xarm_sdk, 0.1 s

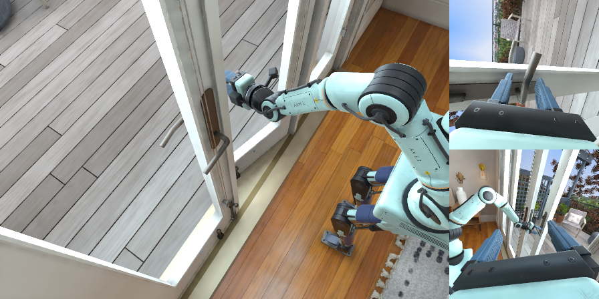R 219 -226 1269, 44 89 -7, 85 -39 35, 94. L 601 128 972, 92 -20 -35, -34 8 -94, 48. Camera 206 609 1738, 31 -34 -89, -83 -56 -7
right.set_servo_cartesian([219.4, -225.9, 1269.4, 101.3, -69.2, 143.0])
right.set_gripper_position(850)
left.set_servo_cartesian([600.7, 127.8, 972.3, -110.2, 0.2, -102.6])
left.set_gripper_position(431)

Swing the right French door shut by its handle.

right.set_servo_cartesian([219.4, -225.8, 1269.4, 101.3, -69.2, 143.1])
left.set_servo_cartesian([607.5, 126.3, 969.2, -110.5, 0.7, -102.8])
